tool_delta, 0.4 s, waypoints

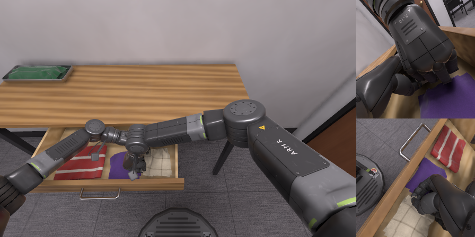R -140 640 233, 39 92 1, -92 39 -1, 0, tips 15 46 121, 19 58 125, 4 56 125, -13 52 122, -28 53 109. L -142 641 314, 41 91 -4, -91 41 -4, 0, tips 16 -38 124, 21 -51 126, 4 -49 125, -12 -47 122, -28 -49 110. Base. Head 0 50. Camera 1379, 0 79 61, 100 0 0

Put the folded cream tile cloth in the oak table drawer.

R500507500501500500500t503520490i500483493m501492496r500499500l500500500 L499507500501500500500t503468485i498520490m501508495r500500500l500500500 B500500500
